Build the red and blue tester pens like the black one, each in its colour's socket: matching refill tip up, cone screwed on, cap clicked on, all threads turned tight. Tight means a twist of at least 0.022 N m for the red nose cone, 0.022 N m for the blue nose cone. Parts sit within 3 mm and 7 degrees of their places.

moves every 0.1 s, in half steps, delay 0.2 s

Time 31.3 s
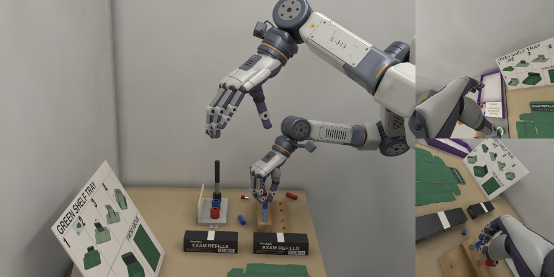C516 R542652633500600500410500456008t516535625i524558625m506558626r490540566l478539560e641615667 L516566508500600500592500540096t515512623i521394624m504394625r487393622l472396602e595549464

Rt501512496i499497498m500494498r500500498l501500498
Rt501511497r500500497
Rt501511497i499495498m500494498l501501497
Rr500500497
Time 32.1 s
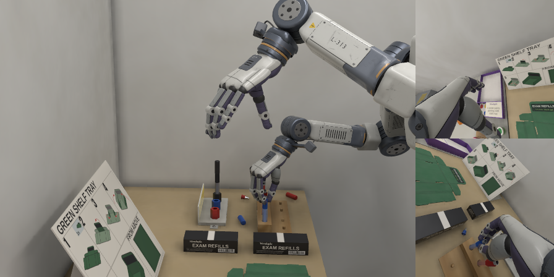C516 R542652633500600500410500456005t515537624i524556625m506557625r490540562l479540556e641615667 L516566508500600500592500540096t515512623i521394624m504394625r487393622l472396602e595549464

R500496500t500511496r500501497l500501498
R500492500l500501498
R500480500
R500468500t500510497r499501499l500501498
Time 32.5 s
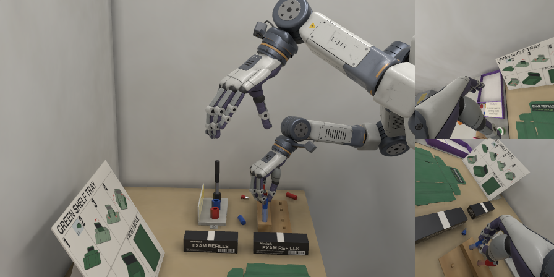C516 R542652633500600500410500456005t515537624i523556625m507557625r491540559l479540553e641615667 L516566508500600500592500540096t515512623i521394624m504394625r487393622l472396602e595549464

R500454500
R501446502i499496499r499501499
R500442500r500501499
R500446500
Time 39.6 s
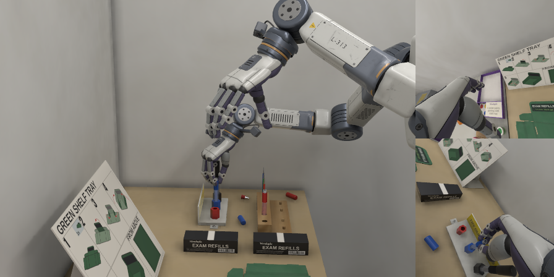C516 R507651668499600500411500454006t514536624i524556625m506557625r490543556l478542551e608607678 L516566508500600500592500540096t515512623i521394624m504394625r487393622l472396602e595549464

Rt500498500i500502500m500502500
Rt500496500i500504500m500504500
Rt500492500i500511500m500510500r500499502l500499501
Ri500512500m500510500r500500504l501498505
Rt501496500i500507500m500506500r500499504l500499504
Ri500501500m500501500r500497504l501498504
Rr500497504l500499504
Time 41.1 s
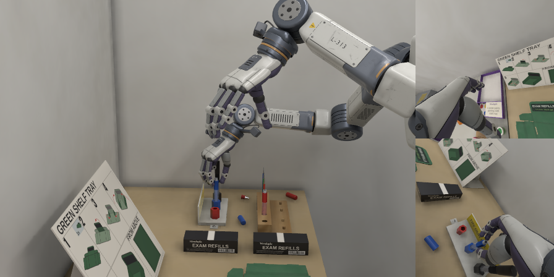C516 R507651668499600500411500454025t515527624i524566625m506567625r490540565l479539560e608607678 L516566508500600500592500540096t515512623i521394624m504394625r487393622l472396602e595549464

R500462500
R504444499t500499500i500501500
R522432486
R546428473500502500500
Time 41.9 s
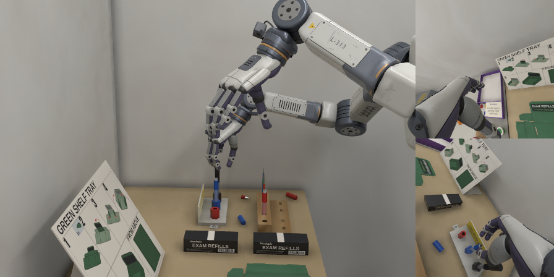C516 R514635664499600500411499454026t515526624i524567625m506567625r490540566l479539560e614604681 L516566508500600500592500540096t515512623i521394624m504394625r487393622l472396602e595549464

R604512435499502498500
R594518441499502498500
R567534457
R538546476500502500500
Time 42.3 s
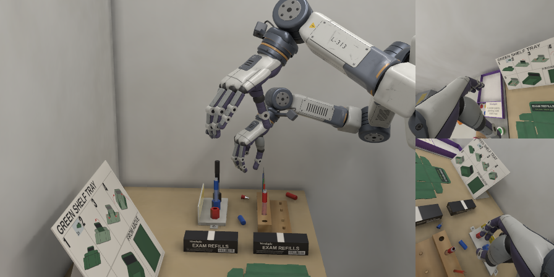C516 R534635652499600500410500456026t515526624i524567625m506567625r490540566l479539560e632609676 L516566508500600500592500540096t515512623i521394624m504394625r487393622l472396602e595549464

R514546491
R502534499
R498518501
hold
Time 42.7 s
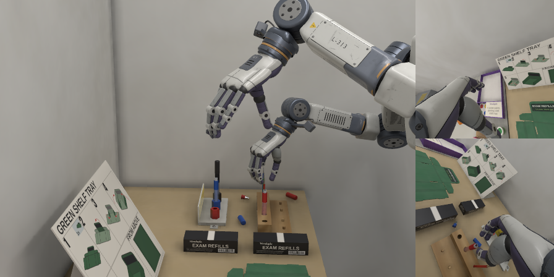C516 R543642646499600501410500457026t515526624i524567625m506567625r490540566l479539560e643611671 L516566507500600500592500540096t515512623i521394624m504394625r487393622l472396602e595549464

hold
hold
hold
hold
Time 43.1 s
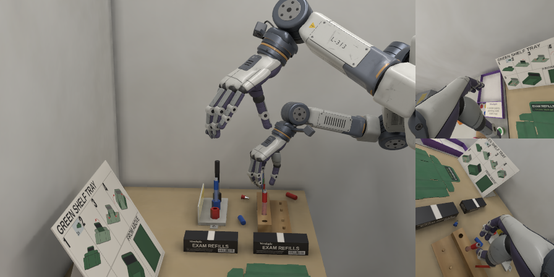C516 R543644646500600501410500457026t515526624i524567625m506567625r490540566l479539560e643612671 L516566508500600500592500540096t515512623i521394624m504394625r487393622l472396602e595549464

hold
R501508502
R501516502
R501530502
R500536500e505514485
R500536500
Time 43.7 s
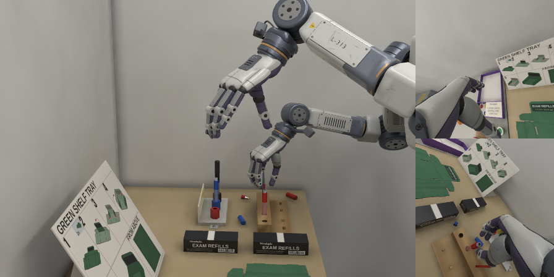C516 R543645646500600501410500457026t515526624i524567625m506567625r490540566l479539560e643612670 L516566508500600500592500540096t515512623i521394624m504394625r487393622l472396602e595549464

R500528500
R500514500
hold
hold
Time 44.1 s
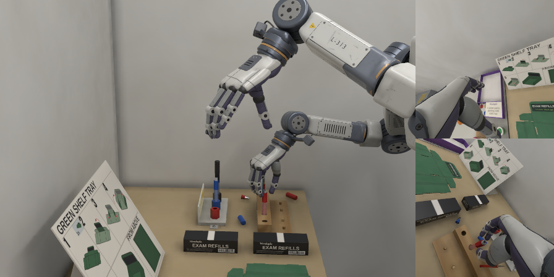C516 R543652646500600500410500457026t515526624i524567625m506567625r490540566l479539560e644614668 L516566508500600500592500540096t515512623i521394624m504394625r487393622l472396602e595549464

Rt500505500i500496500m500496500
hold
Rt500505500i499495500m500496500
Rt500504500i499495500m500496500
Rt500504500i500495500m500496500
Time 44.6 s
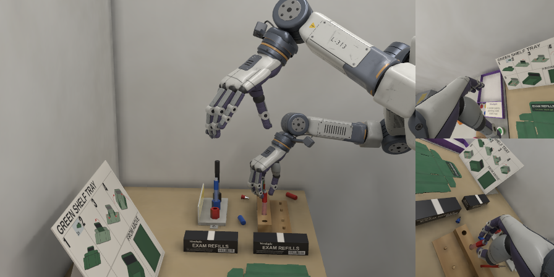C516 R543652646500600500410500457020t515530624i524564625m506564625r490540566l479539560e644614668 L516566508500600500592500540096t515512623i521394624m504394625r487393622l472396602e595549464

Rt500504500i500495500m500496500
Rt500505500i500495500m500496500
Rt500505500i500495500m500496500
Rt500500499i500494500m500501500
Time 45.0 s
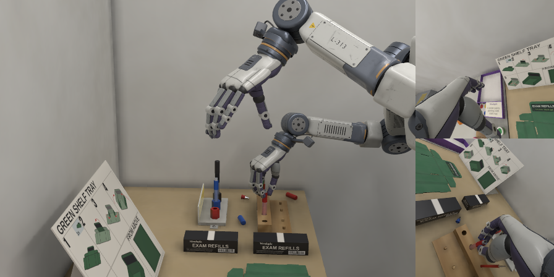C516 R543652646500600500410500457010t515534625i524559625m506559625r490540566l479539560e644614668 L516566508500600500592500540096t515512623i521394624m504394625r487393622l472396602e595549464

Rt500506498i499498499m500498499
Rt501513495i499496497m500495497r500500497l500500497
Ri499497498
Rt501511497r500500497
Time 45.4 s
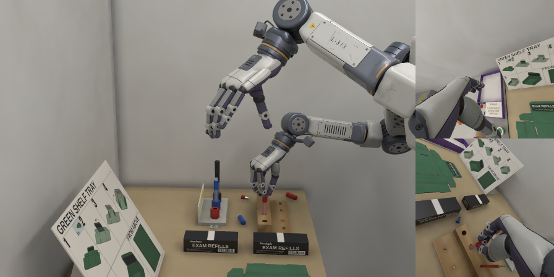C516 R543652646500600501410500457007t515535625i524555626m506559625r490540566l479539560e644614668 L516566508500600500592500540096t515512623i521394624m504394625r487393622l472396602e595549464

Ri498495498m500495498r500500497l501500498
Rl501501498
Rm500494498r500500497l501501498
Rr500500497l500500498
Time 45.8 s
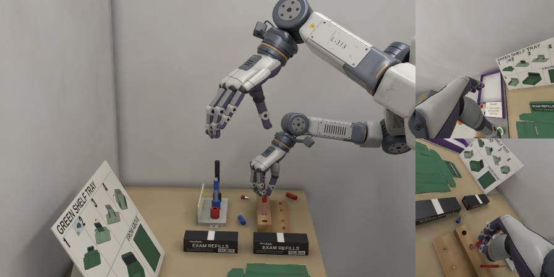C516 R543652646500600501410500457005t515537624i524556625m506558625r490540562l479539556e644614668 L516566508500600500592500540096t515512623i521394624m504394625r487393622l472396602e595549464

hold
R500498500m500495498r500501497l500500498
R500492500
R500480500t501509497i499496499l500501498
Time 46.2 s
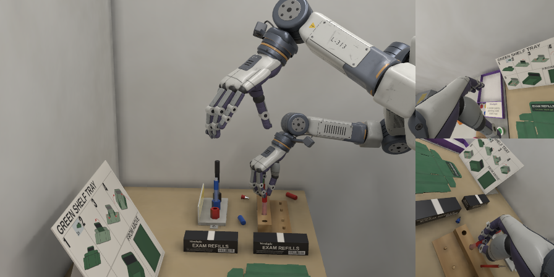C516 R543652646500600501410500457005t515537624i523556625m506558625r491540559l479540554e644614668 L516566508500600500592500540096t515512623i521394624m504394625r487393622l472396602e595549464

R500468500r499501499
R500454500l500501499
R500446500i499495498r499501499
R500442500r500502499
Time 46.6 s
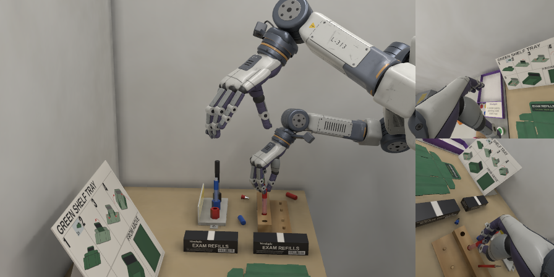C516 R543648646500600501410500457005t515537624i523556626m506558625r490541557l479541551e644613669 L516566508500600500592500540096t515512623i521394624m504394625r487393622l472396602e595549464

R500448500
R500458500
R500470500
R500482500
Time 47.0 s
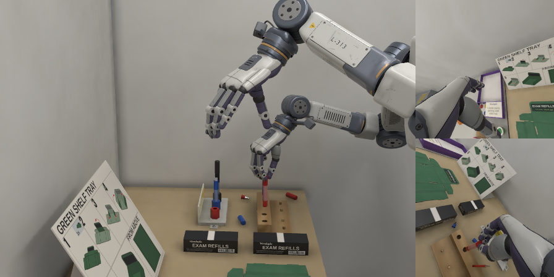C516 R543638646499600500410500457005t515537624i524556625m506558625r490543556l478541551e642611672 L516566508500600500592500540096t515512623i521394624m504394625r487393622l472396602e595549464

R500492500
hold
Rt501510497m500494497
hold
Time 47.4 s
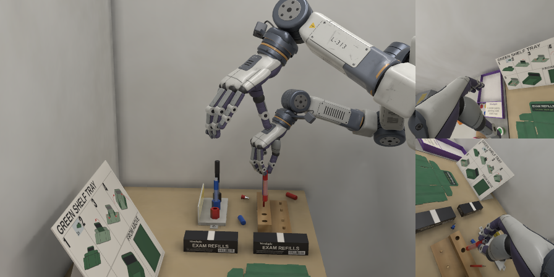C516 R543635646500600500410500457005t515537624i524556625m506558625r490543556l478541551e641610673 L516566508500600500592500540096t515512623i521394624m504394625r487393622l472396602e595549464

hold
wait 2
R492500501
R482498502
R462496505
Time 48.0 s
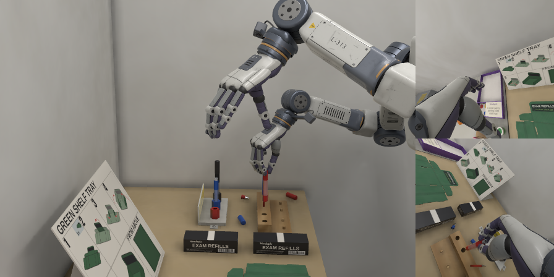C516 R543635646500600500410500457005t515537624i524556625m507558625r490543556l478541551e641610673 L516566508500600500592500540096t515512623i521394624m504394625r487393622l472396602e595549464

R443494508
R419492512501500502500
R404490515501500504500
R393488517
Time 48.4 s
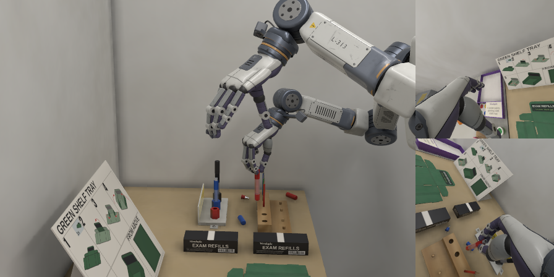C516 R536634647500600500410500457005t515537624i524556625m507558625r490543556l478541551e634610675 L516566508500600500592500540096t515512623i521394624m504394625r487393622l472396602e595549464

R395488516503500503500
R405490515
R424492512
R450494507501502502500
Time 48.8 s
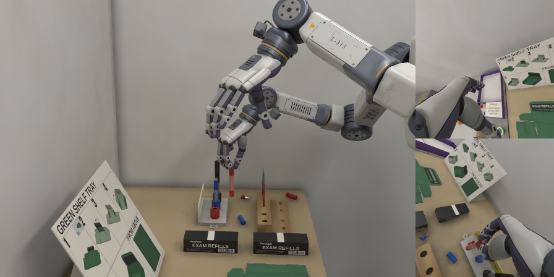C516 R516632650498600502410499457005t515537624i524556625m507558625r490543556l478541551e617607679 L516566508500600500592500540096t515512623i521394624m504394625r487393622l472396602e595549464

R470496504
R486498503
R494498502501500502500
hold
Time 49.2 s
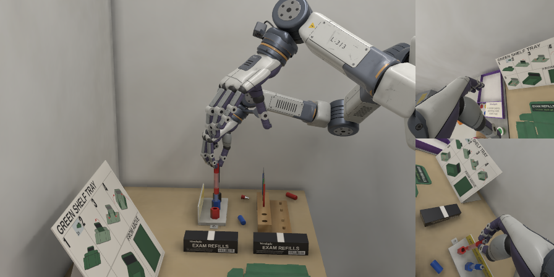C516 R507631652498600502410499457005t515537624i524556625m507558625r490543556l478541551e606604680 L516566508500600500592500540096t515512623i521394624m504394625r487393622l472396602e595549464

R500500500
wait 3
R500506500
R500512500
R500526500
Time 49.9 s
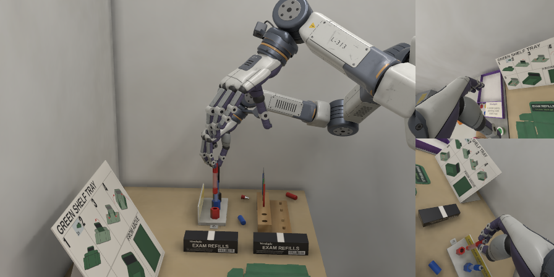C516 R506631652497600502410498457005t515537624i524556625m507558625r490543556l478541551e606604680 L516566508500600500592500540096t515512623i521394624m504394625r487393622l472396602e595549464

R502536499
R502544499
R502542499
R500536500
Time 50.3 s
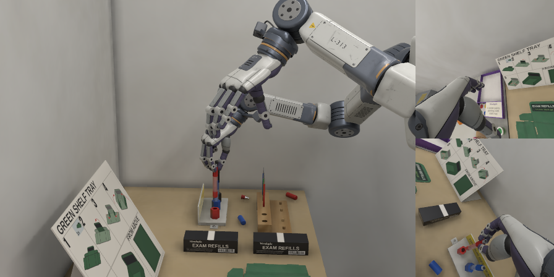C516 R506635652497600502410498457005t515537624i524556625m507558625r490543556l478541551e607605679 L516566508500600500592500540096t515512623i521394624m504394625r487393622l472396602e595549464

R500530500
R498526501
R500522500
R500520500
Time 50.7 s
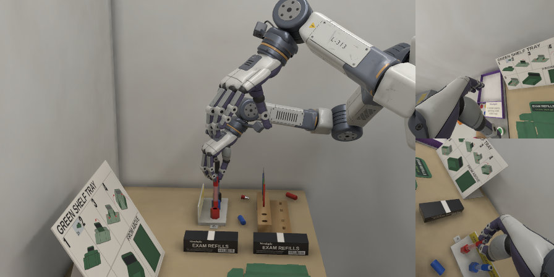C516 R507642652497600502410498457005t515537624i524556625m507558625r490543556l478541551e608607677 L516566508500600500592500540096t515512623i521394624m504394625r487393622l472396602e595549464

R500516500
hold
hold
hold
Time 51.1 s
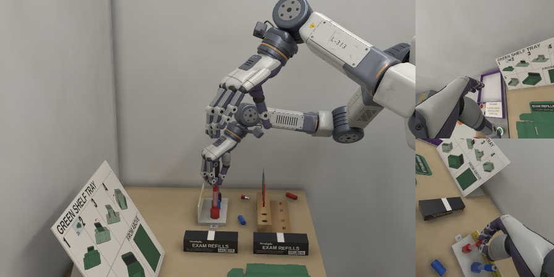C516 R507646652497600503410498457005t515537624i524556625m507558625r490543556l478541551e609608676 L516566508500600500592500540096t515512623i521394624m504394625r487393622l472396602e595549464

R500504500
R500508500
R500514500t502510497m499493497
R500516500
R500516500
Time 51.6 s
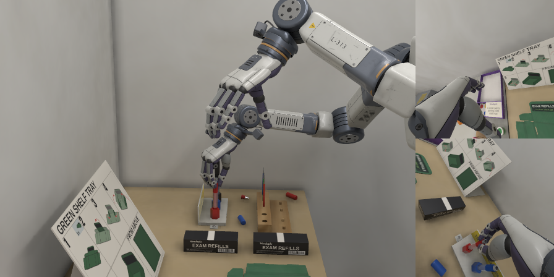C516 R507647652497600503410498457005t515537624i524556625m507558625r490543556l478541551e609609676 L516566508500600500592500540096t515512623i521394624m504394625r487393622l472396602e595549464

R500512500
hold
hold
hold
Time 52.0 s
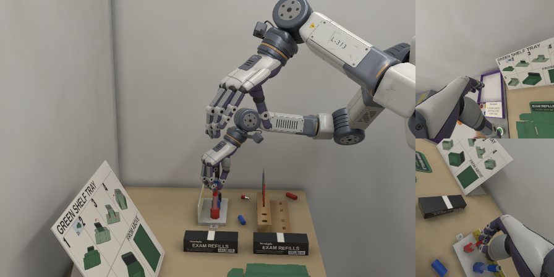C516 R506650652497600502410498457005t516537624i524556625m506557625r490543556l478541551e609610676 L516566508500600500592500540096t515512623i521394624m504394625r487393622l472396602e595549464

Rt501507498i500497499m500496498
Rt500502499i500499499m500499499
Rt500499500i500501500m500501500
Rt500497500i500503500m500503500
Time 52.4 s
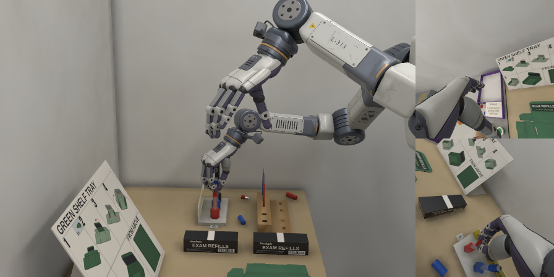C516 R507650652497600502410498457005t516537624i524556625m506558625r490543556l478541551e609610675 L516566508500600500592500540096t515512623i521394624m504394625r487393622l472396602e595549464

Rt500495500i500505500m500505500
Rt500491500i500510500m500509500r500498504l500500503
Rt500493500m500506500l500499503
Rt500496500i500504500r500498507l501498506
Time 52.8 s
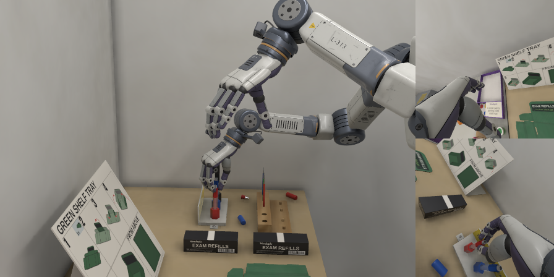C516 R507650652497600503410498457014t516532624i524560625m506562625r490543556l478541551e609610675 L516566508500600500592500540096t515512623i521394624m504394625r487393622l472396602e595549464

Rr500500504
Rr500500504l500500503
Rm501500500l500500502
Rr500500502
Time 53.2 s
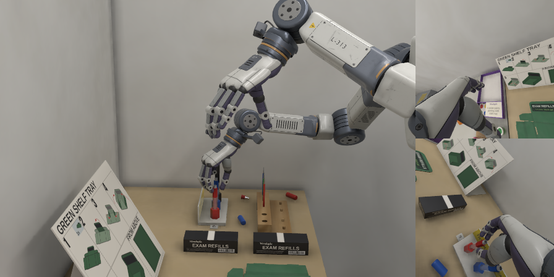C516 R507650652497600502410498457025t515527624i524566625m506567625r490541563l479539557e609610675 L516566508500600500592500540096t515512623i521394624m504394625r487393622l472396602e595549464

hold
Rr500499501l500500501
Rr500499501
hold
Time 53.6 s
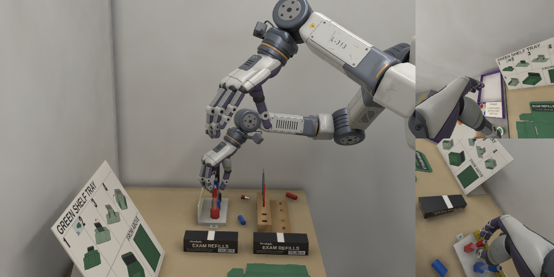C516 R507650652497600502410498457025t515527624i524566625m507567625r490541565l479539559e609610675 L516566508500600500592500540096t515512623i521394624m504394625r487393622l472396602e595549464

R500494500
R500484500
R500464500
R500446500
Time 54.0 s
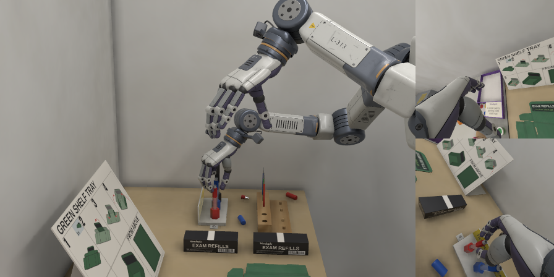C516 R507650652497600503410498457025t515527624i524566625m507567625r490540566l478539559e609610675 L516566508500600500592500540096t515512623i521394624m504394625r487393622l472396602e595549464

R500434500
R500432500
R500444500
R500462500
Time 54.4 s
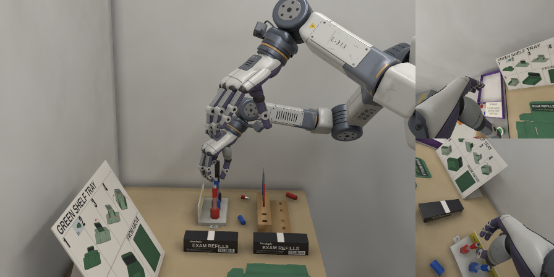C516 R507640652497600503410498457025t515527624i524566625m507567625r490540566l478539559e608607678 L516566508500600500592500540096t515512623i521394624m504394625r487393622l472396602e595549464

R500480500
hold
hold
hold
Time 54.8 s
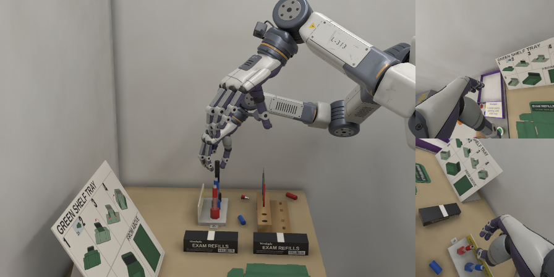C516 R507633652497600503410498457025t515527624i524566625m507567625r490540566l478539559e606604679 L516566508500600500592500540096t515512623i521394624m504394625r487393622l472396602e595549464

Ri500501501
Rt499494501i499509502m499493496
Rt499480502i497523502m498480481
Rt500469501i496531500m499477464
Rt501469498i494527497m502487459
Rt501480497i494516496m501497472
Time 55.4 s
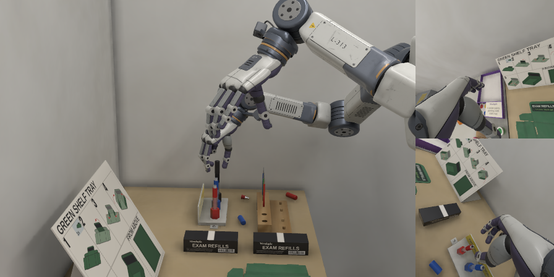C516 R507633652497600503410498457038t514514626i522583628m504551612r490540566l478539559e606604679 L516566508500600500592500540096t515512623i521394624m504394625r487393622l472396602e595549464

Rm500500487
Rt500497499m500500495
Rm500500498
R502500499t499505501i499498500
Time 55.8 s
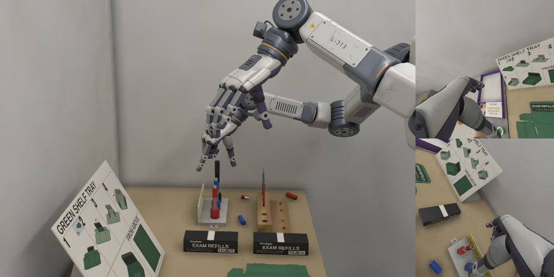C516 R507633652497600502410498457070t516489623i516604624m506543576r490540566l478539559e606604679 L516566508500600500592500540096t515512623i521394624m504394625r487393622l472396602e595549464

R511502502500502500500t499510503i499494502m500500499r500500499l501500499
R524504506500504500500t500511501i500493501m500501500r500500501l501500500
R544508510499508498500t500512500i500491500m500500501
R565512515499512498500i500491499m500500501r500500501
R588518520499516498500t500509499i500491499
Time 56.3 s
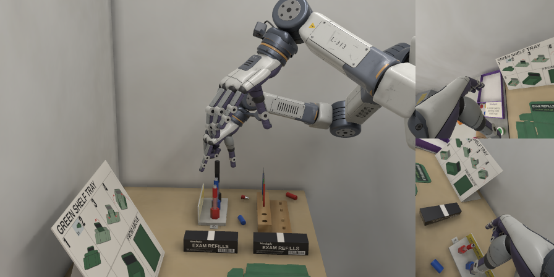C516 R508633652497600502409498458059t515497625i515597626m506544574r490540566l479539559e608605679 L516566508500600500592500540096t515512623i521394624m504394625r487393622l472396602e595549464

R602520525497520499500t500511500i500489500
R609522527497520497500t500512500i500487500
R605520526497520497500t500511500i500488500
R588518521499516496500t500509500i500488500
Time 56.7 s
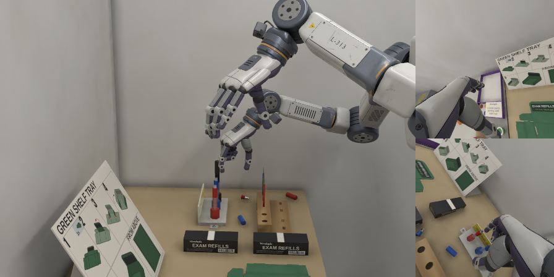C516 R523636655498600502406499467040t515510624i515585625m506544575r490540566l479539559e624609677 L516566508500600500592500540096t515512623i521394624m504394625r487393622l472396602e595549464

R569514516499514498500t500508500i500488500
R546510511499508498500t500509500i500495500
R528506507t500499500
R512502504499502498500t500504499i500494499m500500499r500500499l500500499
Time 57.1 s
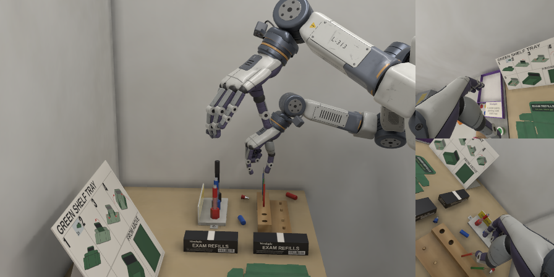C516 R541639660499600501402500478019t515522625i515569626m506544575r490540566l479539559e643611672 L516566508500600500592500540096t515512623i521394624m504394625r487393622l472396602e595549464

Rt500501500i500499500l500499500
Rt500506499i500496499
Rt500501500i500501500l500500501
Rt500502500i500498500
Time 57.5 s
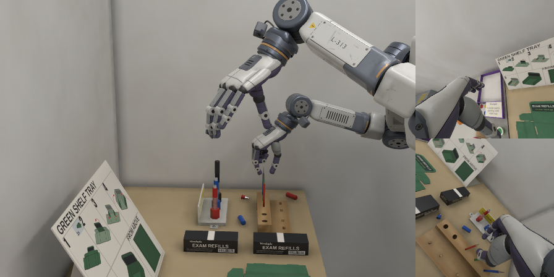C516 R544640661500600500402500481012t515526624i515564625m506544574r490540566l479539559e647611670 L516566508500600500592500540096t515512623i521394624m504394625r487393622l472396602e595549464

Rt501505499i501494499m500500498r500500499l500501498
Rt500501500i499500500m500500501r500500501l500500499
Rm500500501r500500501l500500501
Ri499504501l500500501
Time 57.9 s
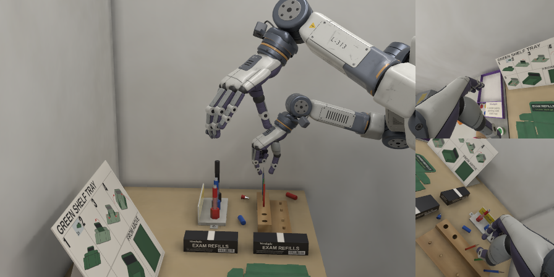C516 R544640661500600500402500481008t515530624i516562625m506544573r490540565l479539559e647611670 L516566508500600500592500540096t515512623i521394624m504394625r487393622l472396602e595549464

hold
hold
R500506500
R500512500
R500524500
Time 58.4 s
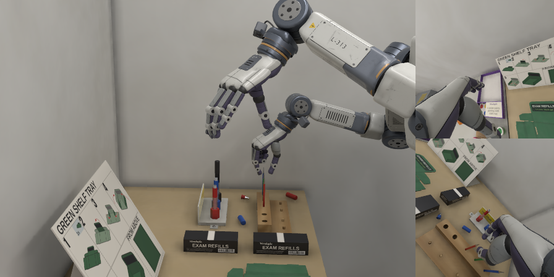C516 R544640661500600500402500481009t515530624i515564625m506544574r490540566l479539560e647611670 L516566508500600500592500540096t515512623i521394624m504394625r487393622l472396602e595549464

R499532498
R499538498
R500538500
R498532501
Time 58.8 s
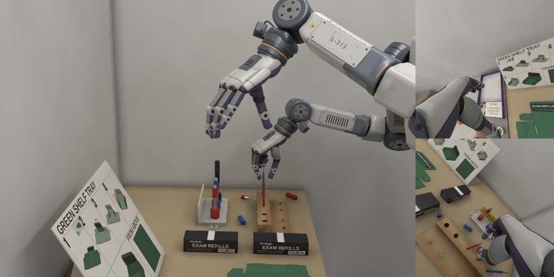C516 R544645660500600500402500481009t515530624i515564625m506544574r490540566l479539560e647612669 L516566508500600500592500540096t515512623i521394624m504394625r487393622l472396602e595549464

R500524500e503512484
R500514500e502508489
hold
hold
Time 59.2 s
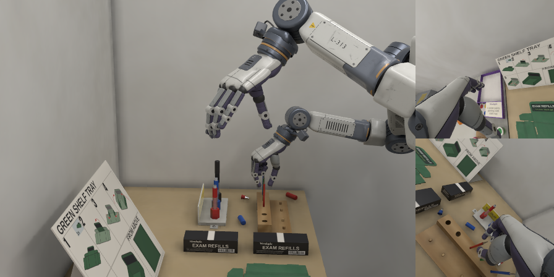C516 R544650660500600500402500481009t515530624i515564625m506544574r490540566l479539560e648614667 L516566508500600500592500540096t515512623i521394624m504394625r487393622l472396602e595549464

Rt500503500i501496500
Rt500504500i501495500
Rt500504500i501494500
Rt500503500i500495500
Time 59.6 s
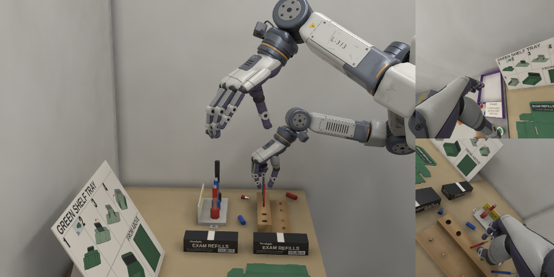C516 R544651661500600500402500481007t515531624i516562626m506544574r490540566l479539560e648614666 L516566508500600500592500540096t515512623i521394624m504394625r487393622l472396602e595549464

Rt500503500i500495500
Rt499503500i500494500
Rt500503501i501494500
Rt500504500
